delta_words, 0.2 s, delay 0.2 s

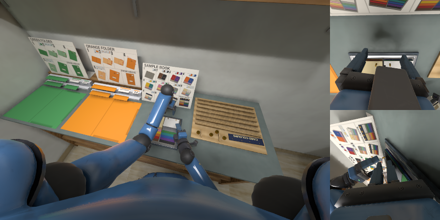R 86 682 351, -14 30 94, -7 95 -31, 15. L 17 669 474, 1 100 8, 91 2 -41, 94. Base. Camera 731, 0 81 58, 100 0 0

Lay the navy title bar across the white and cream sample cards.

R right 3 near 4 tipnear 3 ccw 1 tipright 2 open 7 B500500500
